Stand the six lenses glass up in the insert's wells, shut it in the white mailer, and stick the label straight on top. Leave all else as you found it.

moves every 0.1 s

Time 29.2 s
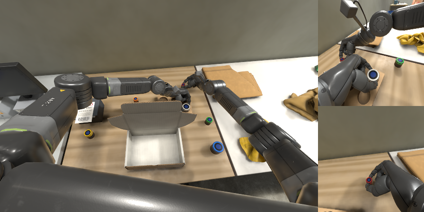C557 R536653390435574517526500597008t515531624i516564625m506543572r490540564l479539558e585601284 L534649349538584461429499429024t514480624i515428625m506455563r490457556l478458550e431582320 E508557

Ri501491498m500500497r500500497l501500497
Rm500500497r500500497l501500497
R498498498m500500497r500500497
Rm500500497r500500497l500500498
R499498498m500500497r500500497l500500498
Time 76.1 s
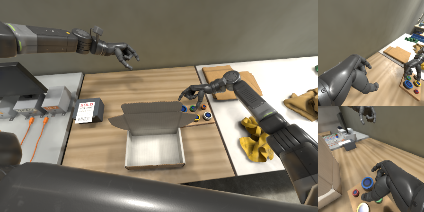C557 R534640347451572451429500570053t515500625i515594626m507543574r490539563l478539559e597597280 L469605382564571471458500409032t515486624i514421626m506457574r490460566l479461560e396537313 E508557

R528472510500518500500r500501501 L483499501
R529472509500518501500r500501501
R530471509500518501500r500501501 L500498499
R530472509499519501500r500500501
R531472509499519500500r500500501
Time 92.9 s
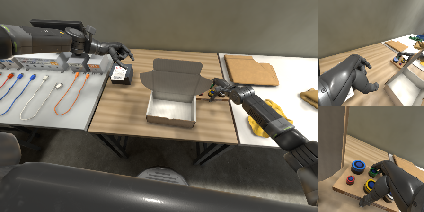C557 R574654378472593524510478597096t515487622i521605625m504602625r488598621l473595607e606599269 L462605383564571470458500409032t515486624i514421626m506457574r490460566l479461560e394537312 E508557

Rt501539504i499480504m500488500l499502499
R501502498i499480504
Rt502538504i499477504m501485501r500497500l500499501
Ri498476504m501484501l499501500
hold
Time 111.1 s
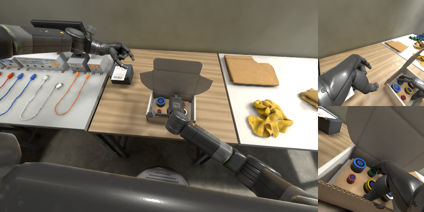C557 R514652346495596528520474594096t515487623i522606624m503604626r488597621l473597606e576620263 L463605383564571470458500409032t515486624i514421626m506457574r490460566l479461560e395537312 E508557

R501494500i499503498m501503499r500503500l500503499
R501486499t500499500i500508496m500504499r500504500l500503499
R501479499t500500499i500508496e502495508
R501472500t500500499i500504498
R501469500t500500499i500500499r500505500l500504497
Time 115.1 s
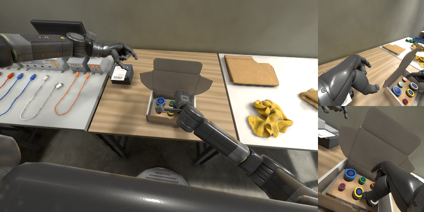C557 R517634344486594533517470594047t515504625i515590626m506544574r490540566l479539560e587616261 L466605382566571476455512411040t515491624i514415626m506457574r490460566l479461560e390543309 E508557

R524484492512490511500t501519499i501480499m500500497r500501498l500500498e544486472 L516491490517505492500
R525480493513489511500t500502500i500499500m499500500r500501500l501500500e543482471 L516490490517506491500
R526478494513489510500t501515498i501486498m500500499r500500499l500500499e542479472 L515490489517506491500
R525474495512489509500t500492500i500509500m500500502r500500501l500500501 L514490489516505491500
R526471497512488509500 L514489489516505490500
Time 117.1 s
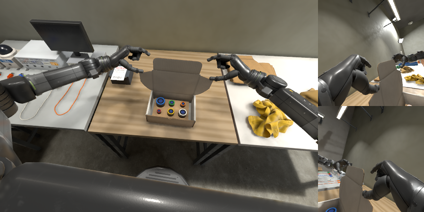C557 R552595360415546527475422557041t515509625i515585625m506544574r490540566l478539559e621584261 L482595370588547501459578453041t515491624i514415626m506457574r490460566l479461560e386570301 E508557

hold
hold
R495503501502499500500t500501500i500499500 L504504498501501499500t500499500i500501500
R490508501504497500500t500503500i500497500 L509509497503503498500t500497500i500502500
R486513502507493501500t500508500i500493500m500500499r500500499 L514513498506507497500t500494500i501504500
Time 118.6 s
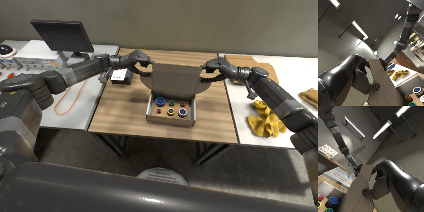C557 R544602358414548516452412504035t518512625i515581625m506544575r490540566l478539560e606587279 L490602366587548490453588511036t518488624i514417625m506457574r490460566l478460560e404575314 E508557

R495500496512492486500t494501499 L504500495516509510500t495502500
R495500495511492485500t493501499 L504500495515509511500t494501500i502502501
R495499495510491484500t492502500 L504500494513509513500t496495500i502504501e505479509
R494500496509491483500 L504500494513508514500t497486499i502512500m500500498r500500498l501500498
R493500496508493482500t491503500 L505500494513507515500t498476497i503521497m500500497r500500497
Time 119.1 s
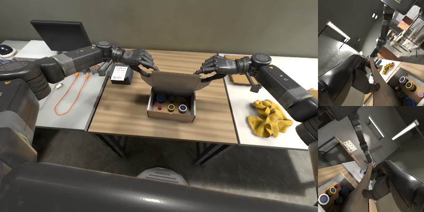C557 R542604356428567515431431478037t518510624i514581625m506544575r490540566l478539560e607580284 L491604364573568493440569541034t519487625i514419626m506457574r490460566l478460559e405567317 E508557

R493501496507495481500t491504499 L506502495512506516500t498473495i503525495m500500497l501500497
R494502497507496481500t497505500i502495500m500500499r500500499 L505503495512504517500t496488497i502515497m500500497r500500497
R494502498507498481500t500509499i502490499m500500497r500500497l501500498 L504505496512502517500t496504500i501504499m500500497r500500497l501500498
R494502498507499480500t501512499i501488499 L504506497512500517500t496500501i501506500m500500497l500500498
R494504498506501480500t500507499i500493499m500500497r500500497l501500497 L505506497511498518500t497501501i501503500m500500497r500500497l500500498
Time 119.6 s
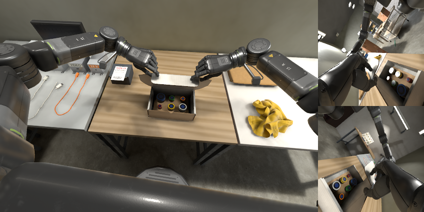C557 R540606356453586521414461467025t515519624i516575625m506544572r490540564l479539558e610571286 L493605363552585506428540556010t519470622i515432624m506457568r490460561l479460556e405556319 E508557

R495504499505503481500t500501500i500498500m500500497r500500497 L505507497510497518500t496502502i500501501m500500497l500500498
R496504500504505481500t500491501i500509501m500500502r500500502l500500502 L506507498509495518500t497502501m500499498r500499498l500499498
R496504500503506482500t500494501i500508501m500500504r500500502l500500502 L506507498508494517500t497503501i500500501m500499500r500499500l500499499
R497502499501507486500t500492500i500511500r500501503 L504506498505493514500t497505501i500496501m500500502r500499501l500500501
R500499498499506491500t500498500i500503500r500500502l500500501 L501505498501493510500t498504500i500496501r500500504l500500503
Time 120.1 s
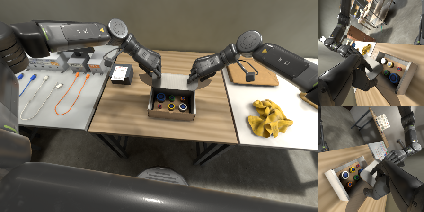C557 R539608356484595528404492474032t515515624i515581626m506544574r490540565l479539559e611562288 L494607362524594522416509553014t516474624i515433624m506456566r490459559l479460554e406543320 E508557

R504495497497505497500t500494500i500503500r500500501 L497501499498494506500t499510500i500490501m500500507r500501504l500501503
R508491497495504501500t500496500 L492495499495496502500t500514500i500485501m500500506r500502503
R514485496494502504500 L485488500493498498500t500513500i500483500m500500505r500500502l500500502
R519481495493500506500t500501500i500498500 L480483501491500496500t500501500i500494500m500500502r500500502l500500502
R519483495495498505500t500507500i500494500m500500499 L480485501493502496500t500501500i500496500m500500501
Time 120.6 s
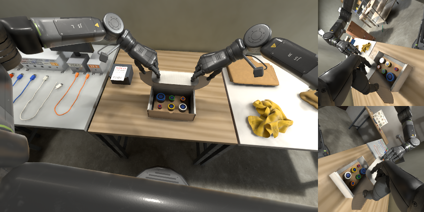C557 R544603354484597521403488480039t515510624i515584625m506544574r490540566l479539559e613560286 L488603362521596515413512548037t515488624i515415625m506456574r490460564l478460558e404541318 E508557

R516490497498495503500t501517499i501485499m500500497r500500498l500500498 L484490501496504497500t500497500i500501500r500499502l501501502
R514496499502491501500t502529495i503472495r500500497 L486495502501508499500i500505500
R513499501505487500500t504540487i505461487m500500497r500500497l501500497 L489498504505512499500i500505500
R511500502507484499500t499489501i499509501m500500502r500500502l500500502 L491500505507515499500i500505500
R508500503508484498500m500500503r500500502l500500502 L493501505508516500500t500496500i501504500
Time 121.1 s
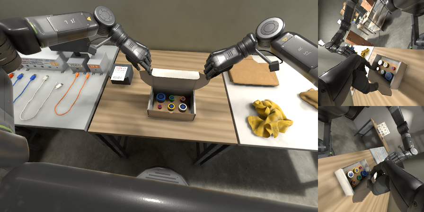C557 R551601354478595521408487463000t517541619i522554620m506544571r490540564l479539557e613560286 L481601364527595514423513562032t515485624i515420625m506456574r491460566l479461559e403543318 E508557

R505499502507487498500i496524505 L495500504507513500500t500487499i501511499m500500498r500500498l500499498
R503499501505492498500i496509500r500500501 L497499502505509500500t501479496i502519497m500500497r500500497l500500497
R501499500502496499500t500497500 L499499499503504500500t500504500i500498500m500500501r499500500l500500501
L500499499m500500502l500500502
Lr500500502l500500502
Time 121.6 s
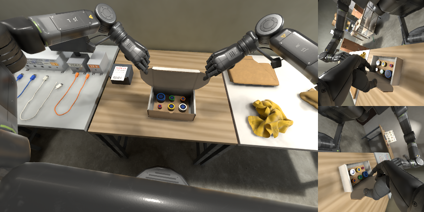C557 R553601355477594525414492450031t515515624i515578625m506544574r490540566l478539559e611559288 L480601366529594517432508573023t515479624i516426625m506457574r490460565l479461559e405543319 E508557

hold
hold
R501500505500499501500t500501500i500499500 L500500505499500500500t500499500i500501500
R501501513500498502500 L500502512498499499500
R502503524499497502500 L501506520496499496500
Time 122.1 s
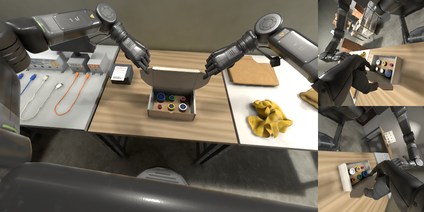C557 R553601358476594524415491448030t515516624i515578625m506544574r490540566l478539559e609560290 L480601368530594516432509573029t515484624i515423625m506456574r490460566l479461560e407544321 E508557

R503506531497497504500t500503500i500498500 L501511525494499494500t500497500i500502500
R503512526494498508500t500505500i501496500 L501515520490498492500t500496500i500504500
R502518515491499511500t501514498i502486498m500500497r500501498l501500498 L501518511487497490500t501486498i501514498m500500498r500500498l500500498
R501517505491501512500t500502500i500497500m500499500r500501500l500500501 L501514503488496490500t500497500i500503500m500500501r499500500l501500500
R499512501492503511500t501511498i501490498m500500499r500500499l501500500 L501510499490495492500t500492499i500508499m500500499
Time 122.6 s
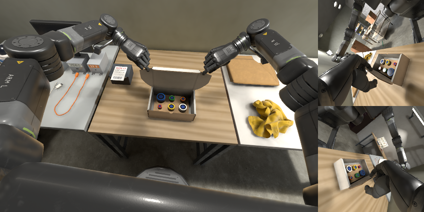C557 R554608368461591512419472448016t516525623i516569624m506543573r490541565l479539558e589563302 L482609376543590501432532566015t516474623i516432624m506456573r490460565l479461559e420556324 E508557

R499508499492505509500t499497501i499503501m500500502r500500501l500500501 L500507498491494494500t501481495i502518495m500500498r500500498l500500498
R499506498492509506500t500501500i500499500m500501500 L500504497492490496500t499503501i499498501m500500501r500500501l500500501
R499504497492514504500t500505499i500494499m500500498r500500498l500500498 L500500497493485499500t500506502i499494502r500500501l500500501
R501502495492517503500t501515497i501485497m500500497r500500497 L500499495493482500500t500512503i498488503m500500502e470496491
R501499493493518503500t499498501i499502501m500500501r500500501l500500501 L501498494493482500500t500505501i499496501
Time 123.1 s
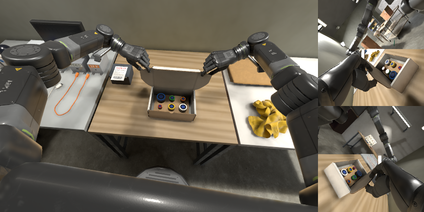C557 R553611368452588508416457466011t515528623i516566624m506544572r490540565l479539558e591568300 L482611375549587497424544548015t515474624i515432625m506457574r490460566l479461560e414560322 E508557

R501498493493519502500t500499501i499501501r500500502l500500501 L500499493493482500500t501502500i500499500
R500498493494520502500t502502500i500497500m500500499r499500499l500500499 L500499492494481499500
R498498492494519503500t502504499i500496499m500500497l501500497 L500500491494481499500
R497498491494519503500t503502500i500498500r500500497 L501500490493481499500t502499500
R497498492493519503500t503500500i499501500m500500497r500500497l501501498 L502499491492482499500t503499500
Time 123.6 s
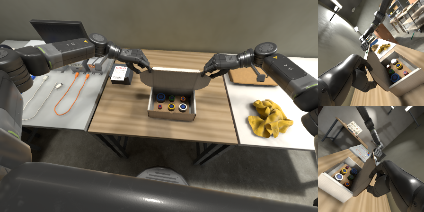C557 R553611365452587513412452500010t512528624i516564625m506543571r490540563l479539557e608573285 L482611373549587503414548515020t513478624i516430626m506457574r490460566l479461560e399558315 E508557

R496499492492518503500t504500500l500501498 L502499491492483498500
R496499492492518504500t504500500i499503500r500501499l500501499 L503500492491483497500t504498500i499501500
R495499493491518505500t504500500m500500501l500500501 L503500492490483496500t505497500
R495499494491517507500t504499500m500500502r500500501 L504500493490484496500
R495500495491516508500i499503500r500500502l500499502 L505500494490484495500t505497500i499500499
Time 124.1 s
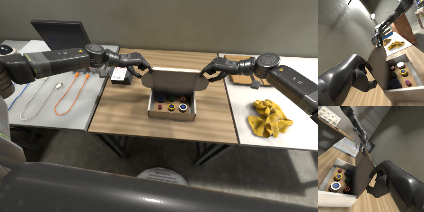C557 R550611362450585516423448537014t511526624i516566625m506543569r490541561l479540556e617574275 L484611369552585504417552478019t514478625i515430626m506457574r490460566l479461560e391557309 E508557

R495500495491516508500m500500502 L505500495489484494500t505497500
R494500495491515508500r500500502 L505499495489485493500
R494500496491515509500m500500502l500500501 L505499495490485493500
R494500496492515510500t504499501i500501501 L506500495492485492500t505497499
R494500495497512511500t504500501 L505500494497490489500t505497499
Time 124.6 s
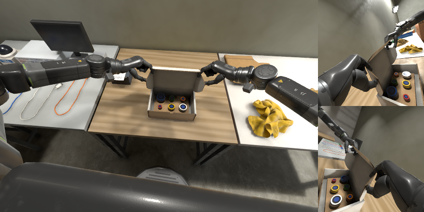C557 R547611361443580517443446562015t511526623i515568625m507543572r490541564l478539557e621575269 L486611367560580504432553450019t515477625i515430625m506457574r490460566l479461560e387561305 E508557

R496501494503508512500t504501500i500499500 L502499494503495487500
R498500494509503512500t504501500i500499500m500500499 L500499494509499487500t502497499
R499499494514499511500 L499498495512501487500t500492499i501506499m500500498r500500498l500500499
R500499495515498512500t503500500 L498499495511501485500t500485497i502513497m500500497r500500497l501500497
R501500495513500514500 L498499496509499483500t501480495i503518495m500500497
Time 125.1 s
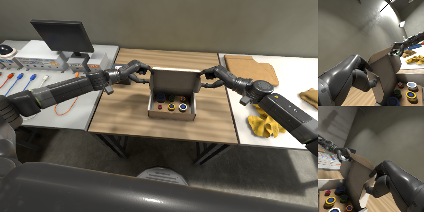C557 R546611359428562532461427556016t512525624i516568625m507543571r490541564l478539558e617590260 L487611365578561515451574454012t515472624i515434624m506457573r490460565l479461559e385581295 E508557

R502500496510503516500i500501500m500500501 L497501497505496482500t502487497i502512497m500500497r500500497l501499497
R502501496507505518500 L496502498502494481500t502493498i501507498l500500498
R502501497504507518500t503500501r500500501l501500501 L497502498499492481500t501501500i499501500m500500499r500500499l500500499
R501502498502508518500t502499501i499502500m500500502 L497502498497492482500t502509502i499494501m500500502r500500502l500500502
R501501498498508518500t502498501i499503500r500500502l500500502 L497502499494492484500t502515503i498490502l500500502
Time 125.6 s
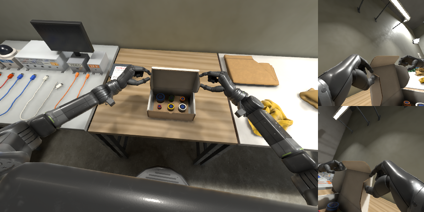C557 R547611358418537544487414550017t513524624i516569625m507543572r490541564l479539558e606607252 L486610365590536525478586454000t513463621i517440623m507457570r490460562l479461556e391599285 E508557

R500501499494507517500t502498500l500500501 L498502500490492486500t502512503i499491502
R500500501490506514500t502496500i500504500 L500501501487493489500t501515502i499491501m500500502r500500502l500500502
R500500503488505512500t502498500i500501500 L501500502485495492500t501509501i499497500m500500502r500500502
R500499503488503509500t503494500i500505500 L502499503486498494500t502514500i500493500
R499498503489501507500t503497499i500502500 L502499503488499496500t502508500i500499500
